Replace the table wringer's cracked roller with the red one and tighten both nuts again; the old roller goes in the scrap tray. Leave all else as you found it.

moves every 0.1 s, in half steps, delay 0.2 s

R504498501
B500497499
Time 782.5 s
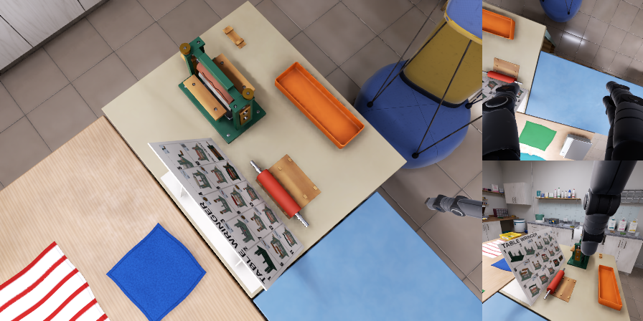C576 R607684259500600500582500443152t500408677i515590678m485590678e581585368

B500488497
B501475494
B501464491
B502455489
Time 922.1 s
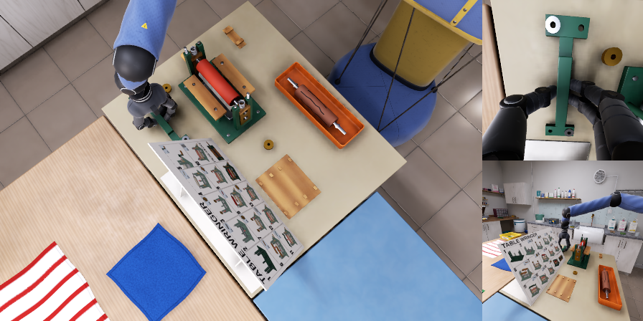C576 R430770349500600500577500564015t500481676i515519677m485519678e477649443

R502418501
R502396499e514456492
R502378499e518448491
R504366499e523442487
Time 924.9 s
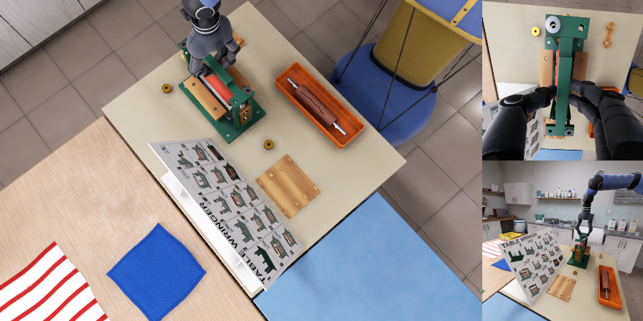C576 R478721365500600500577500564015t500481676i515519678m485519678e486613472

hold
R506494498
R506496500
R505496503
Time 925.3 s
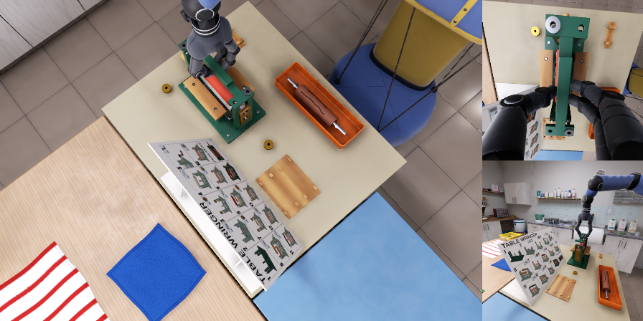C576 R477722365500600500577500564015t500481676i515519678m485519678e486614472

R503498503
R502500501
R504504499
R504504499
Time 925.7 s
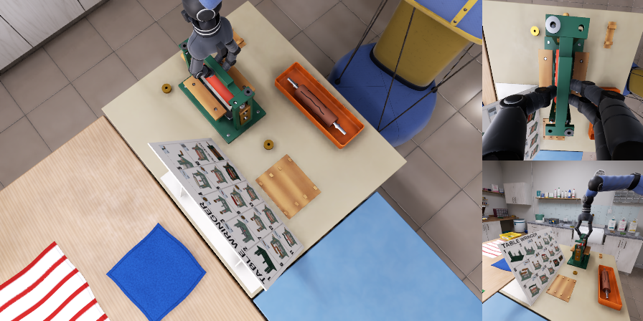C576 R478723365500600500576500564015t500481676i515519678m485519678e486614472

R502502499
R502502501
R504502501
R504502501
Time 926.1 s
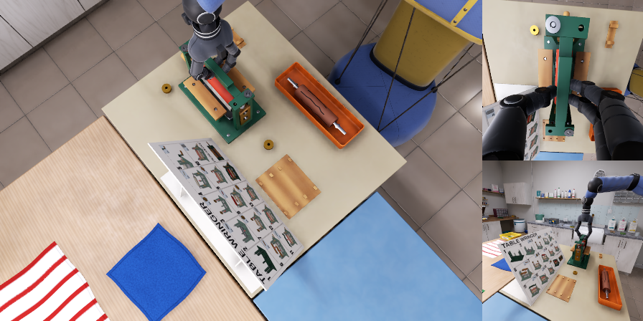C576 R477725365500600500576500564015t500481676i515519678m485519678e485615472

R504502501
R504502501
R504502501
R502502499
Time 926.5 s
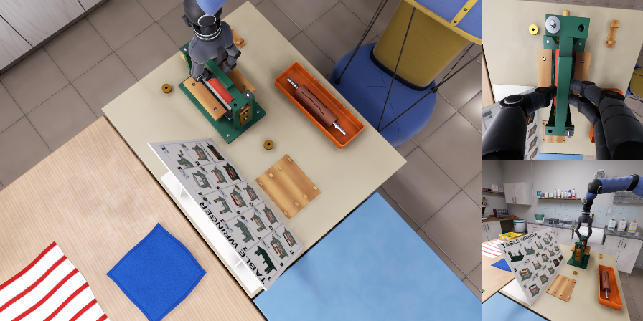C576 R478727365500600500577500564015t500481676i515519678m485519678e484616472

R502500499
hold
hold
R504496501t500522490i500481493m500480492
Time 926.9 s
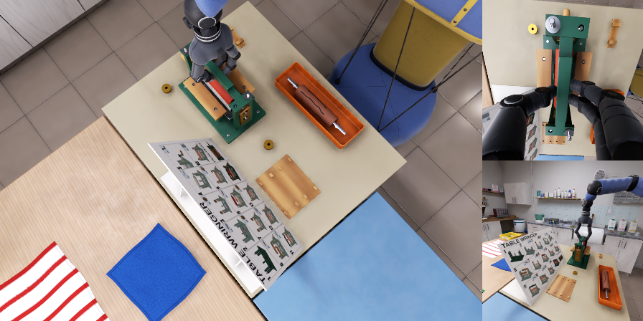C576 R478728365500600500577500564015t500481676i515519678m485519678e484617471

Rt500510496i500492497m500491497
Rt500499500i500501500m500501500
Rt500498500i500502500m500502500
Rt500498500i500503500m500503500
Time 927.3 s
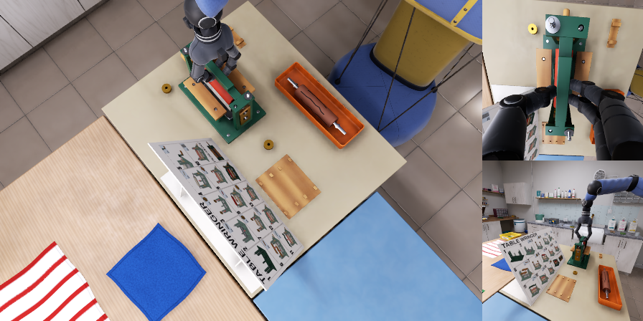C576 R478728365500600500577500564017t500480676i515519678m485519678e484617471

Rt500497500i500504500m500504500
Rt500493500i500507500m500507500
hold
hold
Rt500498500
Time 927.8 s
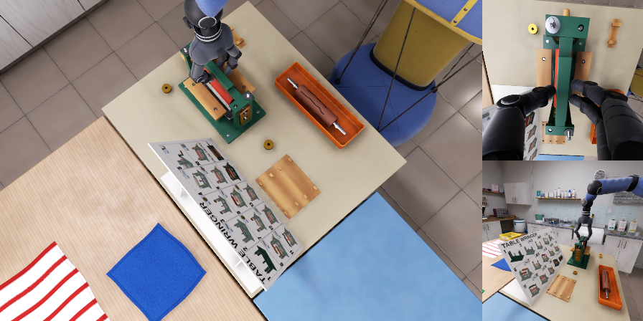C576 R478728365500600500577500564027t500475677i515525678m485524678e484617471

hold
R502488501
R502474501e506488500
R504454499
R502438499
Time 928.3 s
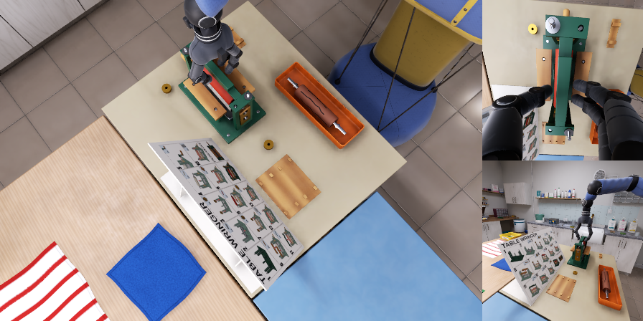C576 R478728365500600500577500564035t500470677i515528678m485528678e484617472

R471442506500490500500
R432458515500478500500
R394480523502462499500e502496501
R370492526500450500500e502498491
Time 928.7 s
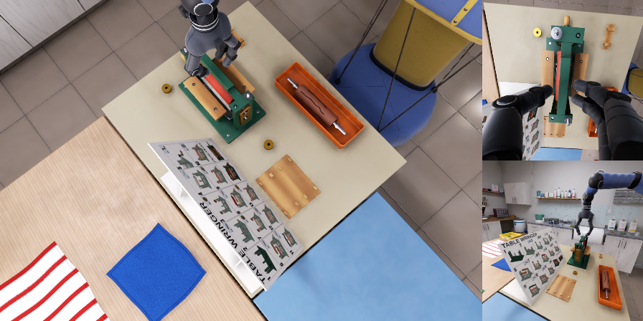C576 R475717366500600499575500566035t500470677i515528678m485528678e487612473

R363506528501444502500e498504484
R369522529501442502500e493514477
R404562521499442504500e485530475
R445608511499442504500
